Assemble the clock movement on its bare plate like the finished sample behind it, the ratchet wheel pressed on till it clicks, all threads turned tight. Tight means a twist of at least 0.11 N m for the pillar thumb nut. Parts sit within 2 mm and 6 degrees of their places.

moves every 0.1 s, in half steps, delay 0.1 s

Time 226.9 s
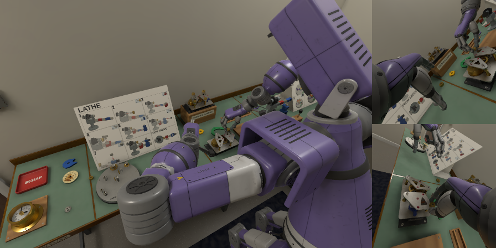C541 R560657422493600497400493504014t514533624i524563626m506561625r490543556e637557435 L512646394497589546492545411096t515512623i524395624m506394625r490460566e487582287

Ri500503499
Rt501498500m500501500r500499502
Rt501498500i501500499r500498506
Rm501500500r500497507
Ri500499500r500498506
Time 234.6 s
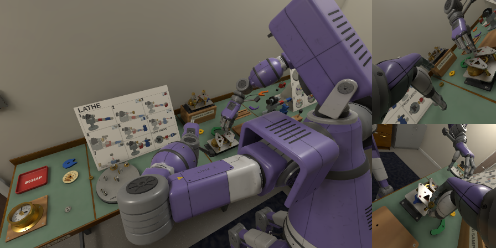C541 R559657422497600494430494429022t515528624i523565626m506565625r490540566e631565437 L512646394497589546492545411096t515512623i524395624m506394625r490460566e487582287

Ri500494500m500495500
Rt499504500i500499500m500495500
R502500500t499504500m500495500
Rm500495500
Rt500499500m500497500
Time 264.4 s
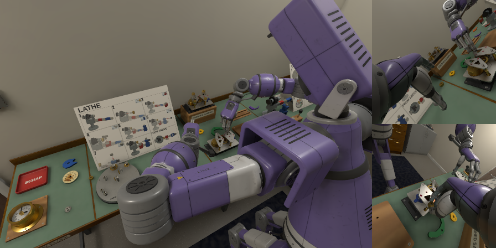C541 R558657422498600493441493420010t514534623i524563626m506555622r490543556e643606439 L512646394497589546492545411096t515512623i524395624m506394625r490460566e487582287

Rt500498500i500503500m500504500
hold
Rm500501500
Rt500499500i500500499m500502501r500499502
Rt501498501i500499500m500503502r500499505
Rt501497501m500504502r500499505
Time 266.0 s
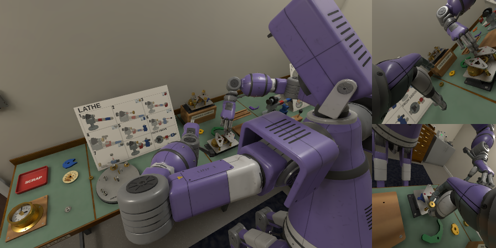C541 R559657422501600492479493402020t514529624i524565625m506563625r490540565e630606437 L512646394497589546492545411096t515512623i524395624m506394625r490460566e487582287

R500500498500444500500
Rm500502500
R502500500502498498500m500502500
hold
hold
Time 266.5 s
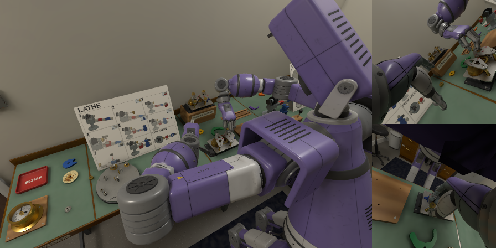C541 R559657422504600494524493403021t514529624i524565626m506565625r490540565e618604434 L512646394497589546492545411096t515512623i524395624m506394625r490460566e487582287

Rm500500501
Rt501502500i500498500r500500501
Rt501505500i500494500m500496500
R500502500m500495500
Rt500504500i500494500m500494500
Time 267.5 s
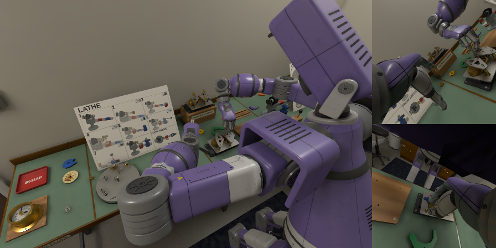C541 R559657421505600494524493403012t515533624i524559626m506560625r490540566e617604434 L512646394497589546492545411096t515512623i524395624m506394625r490460566e487582287

Rt503524491i498487495m499489495
Rr500500497
R500502500500516500500i497487495r500500497
R500502500500534500500e533500511
R500502500500546500500t503522491r500500497
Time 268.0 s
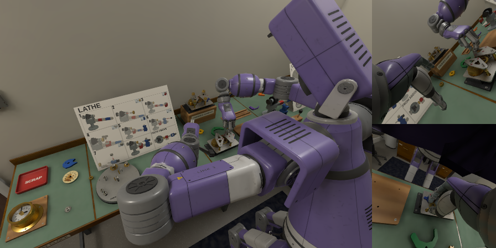C541 R559657422504600494516493402008t515535624i525557625m506559625r490540561e618604434 L512646394497589546492545411096t515512623i524395624m506394625r490460566e487582287

R500502500500548500500
R500502500500548500500
R500502500500546502500t507522491r500501498
R498502500500532502500
hold
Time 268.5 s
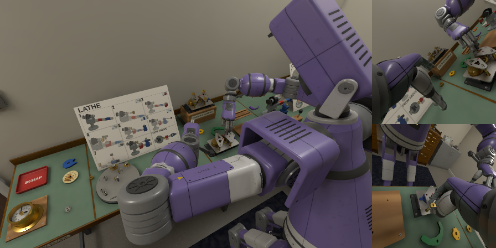C541 R559657422501600493475493403007t511536623i524557625m506560625r490541558e631606437 L512646394497589546492545411096t515512623i524395624m506394625r490460566e487582287

Rt509522492m500488495r500501498
hold
R498500500500500500500
hold
hold
hold
R500500500
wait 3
Rt507522491m499487494r500501500
Rt504513496i498494498m499493497
Rt500501500i500499500m500499500r500499500
Rt500499500i500501500m500501500r500499500
Rt500499500i500502500m501502500
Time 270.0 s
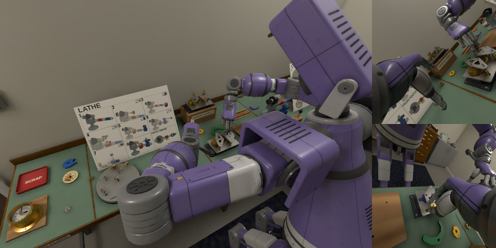C541 R560657422501600493473493404010t514534624i524557625m506561625r490542556e633606438 L512646394497589546492545411096t515512623i524395624m506394625r490460566e487582287

Rt500498500i500502500m500502500
Rt500498500i500503500m500503500
Rt501495500i499506500m500505500r500499503
Rt501496500i499507500m500505500r500499505
Ri499504500m500503500r500499505
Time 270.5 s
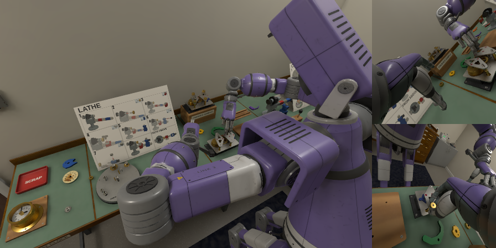C541 R559657422501600493473493404019t514530624i524562625m507565625r490541557e633606438 L512646394497589546492545411096t515512623i524395624m506394625r490460566e487582287

Ri500501500m500499500r500499506
Rr500499505
Rm500498500r500500504
hold
Rr500500501
Rr500500501
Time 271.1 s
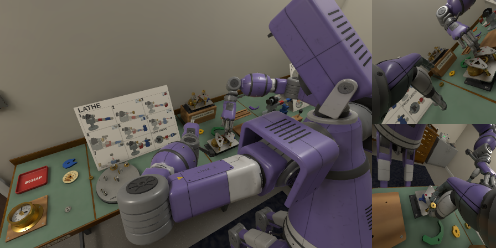C541 R559657422501600493473493404022t515528624i524565625m507565625r490540566e633606438 L512646394497589546492545411096t515512623i524395624m506394625r490460566e487582287

hold
R498502500500496500500
R496502500500482500500
R496502500500458500500
R496502500500440500500
R498500500500434500500
R500500498500446500500
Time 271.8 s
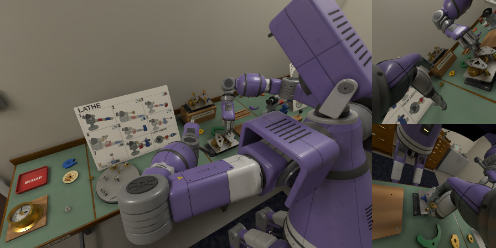C541 R559657422503600493500493400021t515528624i524565625m506564625r490540566e624606436 L512646394497589546492545411096t515512623i524395624m506394625r490460566e487582287

R500500498
R500500500502494498500
hold
hold
Rt500505500i500495500m500496500
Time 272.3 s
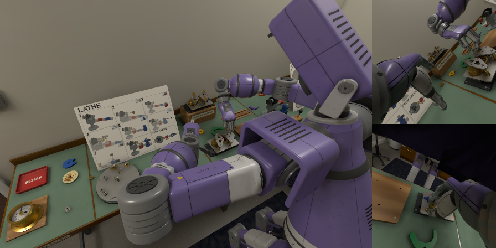C541 R559657422505600494524493403021t515528624i524565625m506565625r490540566e617605434 L512646394497589546492545411096t515512623i524395624m506394625r490460566e487582287

Rm500495500
Rt500505500i500494500
Rt500505500i500494500m500495500
Rt500502500i500499500m499500500
Rt501510497i499495498m499496498r500500499
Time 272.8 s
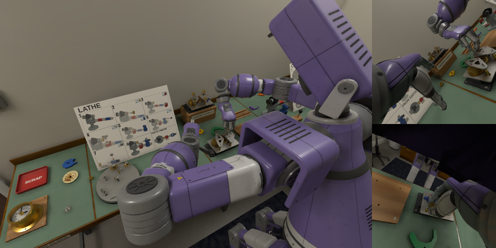C541 R559657422505600494524493403012t515533625i524560626m507560625r490540566e617605434 L512646394497589546492545411096t515512623i524395624m506394625r490460566e487582287

Rt502520492i498490496m499491496r500500497
Rt504528487i497485493m500486493
R500502500500508500500i497485494r500500497e509494505
R500502500500528500500i497484494m499487494r500500497
R502500500500544500500t503527488
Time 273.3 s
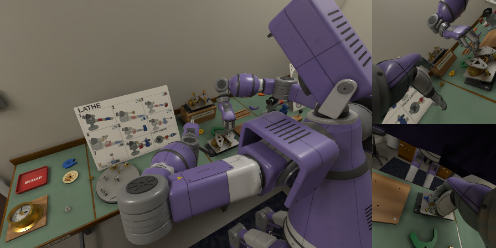C541 R559657422505600494519493402008t515536624i524559625m507559624r490540563e618605434 L512646394497589546492545411096t515512623i524395624m506394625r490460566e487582287

R502500500500550502500r500500497
R502500500500550502500
R502500500500550500500t507526489m501489495r500501497
R500500500500542500500t508524490i495487494m501490495r500501497e545500506
R500500500498520500500t509519493i496489495m501492496
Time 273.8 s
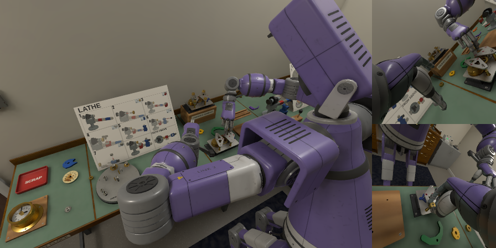C541 R559657422502600493474494404005t510537623i526557625m505557624r490541558e631607437 L512646394497589546492545411096t515512623i524395624m506394625r490460566e487582287

Rt507522491m500490495r500501498
Rt508524490i496487495m500488495
R500500498t508526489i496486495m500488494r500501499
R500500498502508500500t508525489
R500500498502522500500r500501500
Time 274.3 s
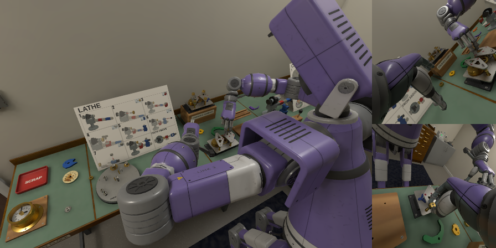C541 R559657422501600492468493405005t510538623i526557625m505558624r490542556e634606438 L512646394497589546492545411096t515512623i524395624m506394625r490460566e487582287

R500502498500532500500
R500502500500538502500
R500500500500532502500
R498500500500516500500t512525489i495489495m500487493
hold
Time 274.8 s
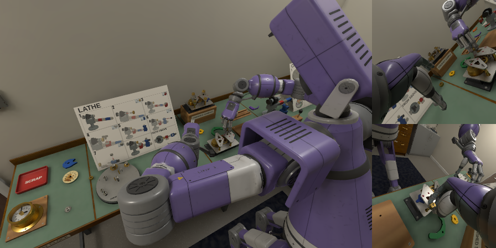C541 R559657422499600492444493417003t506539622i526555625m506558625r490543556e642607438 L512646394497589546492545411096t515512623i524395624m506394625r490460566e487582287

hold
Rt514522491m499489495
Rt508512496i498493497m499494497
Rt501501500i500499500m500499500
Rt500499500i500501500m501501500
Rt500499500i500501500m501502500
Rt500499500i500502500m500502500
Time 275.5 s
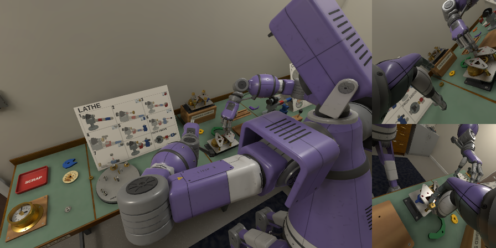C541 R559657422499600492444493417007t506537623i525559626m506559625r490543556e642607438 L512646394497589546492545411096t515512623i524395624m506394625r490460566e487582287

Rt500498500i500502500m500502500
Rt503494501i499506500m500506500r500499503
Rt506493501i499506499m500507500r500498506
Rt507495501m500504500r500497507
Ri499501500m500500501r500498506
Rt503499501r500499504
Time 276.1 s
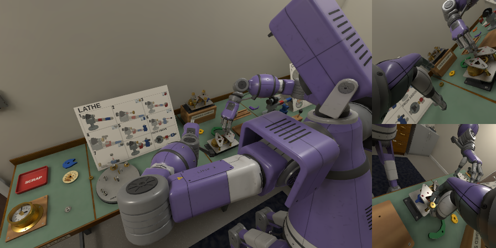C541 R559657422499600493444493417022t511530624i524566625m507566625r490541561e643607438 L512646394497589546492545411096t515512623i524395624m506394625r490460566e487582287

Rr500500503
Ri500499500
Rt501500500
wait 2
R500502500500496500500m499500500
R500502500500480500500
R500502500500450500500e448492499
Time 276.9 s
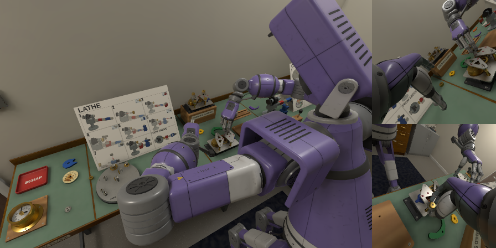C541 R559657422499600492445493417021t515529624i523565625m506565625r490540566e642607438 L512646394497589546492545411096t515512623i524395624m506394625r490460566e487582287

R500500500500426500500
R498500500500416500500
R498500500500432500500
R498500500502464500500m501501500
hold
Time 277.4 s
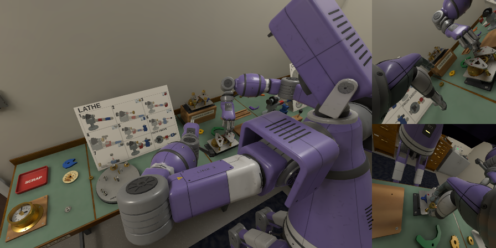C541 R559657422503600492501492400021t515529624i524565625m506564625r490540566e624606436 L512646394497589546492545411096t515512623i524395624m506394625r490460566e487582287

hold
hold
Rt500505500i500496500m500496500
hold
Rt500505500i500496500m500496500
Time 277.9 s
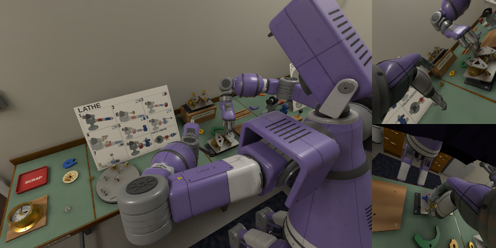C541 R559657422503600493505493400018t515531624i524563625m507563625r490540566e623606435 L512646394497589546492545411096t515512623i524395624m506394625r490460566e487582287

Rt500504500i500495500m500496500
Rt500502500i500495500m500501500
Rt500505498i500498499m500498499
Rt502515494i499494497m499494497r500500498
Rt503524490i498490495m499488495r500500497
R502500500500508498500t503522491i498489496
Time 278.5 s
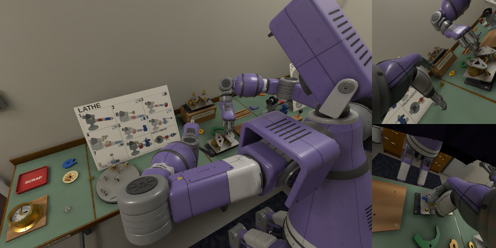C541 R559657422503600494505493400011t515535624i524560625m506561625r490540566e623606436 L512646394497589546492545411096t515512623i524395624m506394625r490460566e487582287

R502500498500526498500r500500497
R504500500500542500500t504522491i497489496r500500497e547502512
R504500500500546502500t505525489i497488495m500490495
R504500498500548500500m500489495r500500497
R502500498500546500500
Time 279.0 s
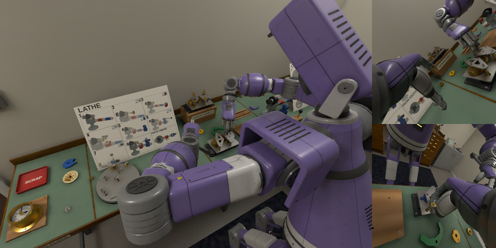C541 R559657422502600493479494402008t513536623i524559625m506560624r490540561e631606437 L512646394497589546492545411096t515512623i524395624m506394625r490460566e487582287

R502500498498538500500i498490496m499487494r500501497
R500500498498520500500
Rt510525490r500501498
hold
hold
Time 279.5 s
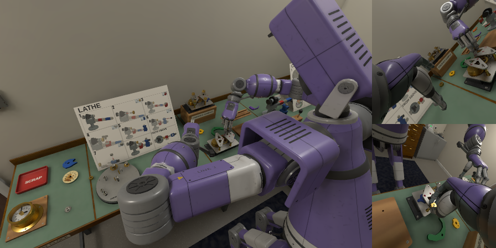C541 R560657422500600492454493411008t511536623i524557624m506561625r490541557e640608438 L512646394497589546492545411096t515512623i524395624m506394625r490460566e487582287

Rt506514495i499495498m500492497
Rt500501500i500499500m500499500
Rt500499500i500501500m500501500
R500500500t500499500i500502500m500502500
Rt501499500i500502500m500503500
Rt501499500i500503500m500503500
Rt501498499i500503500
Ri500502500m500501500
Rt501497500m500499500r500500502
Rt502497501i500501501r500499505
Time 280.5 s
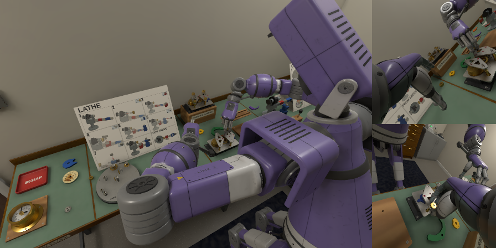C541 R560657421500600492454493411017t511532623i524562624m506565625r490541557e640608438 L512646394497589546492545411096t515512623i524395624m506394625r490460566e487582287

Rt502498501
hold
hold
R500500500500498500500
R500500500500488500500
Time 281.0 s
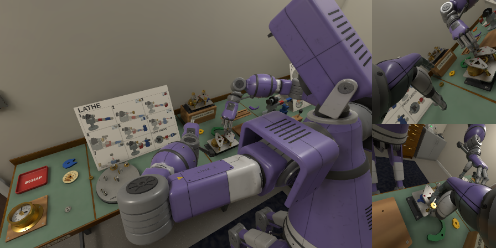C541 R560657421500600492454493411019t513529624i524563625m506564625r490540562e640608438 L512646394497589546492545411096t515512623i524395624m506394625r490460566e487582287

R498502502502450500500e445490497
R496502502502418500500
R496500500500438500500
hold
Rm500501501
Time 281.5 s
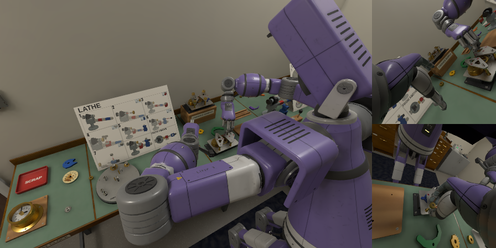C541 R559657422503600493496493400019t513529624i524563625m506564625r490540562e627606436 L512646394497589546492545411096t515512623i524395624m506394625r490460566e487582287

Rm500501500
Rt502502500i500498500m500498500r500500505
Rt502504500i500496500m500496500
Ri500495500
Rt501503500i500495500m500496500r500500501
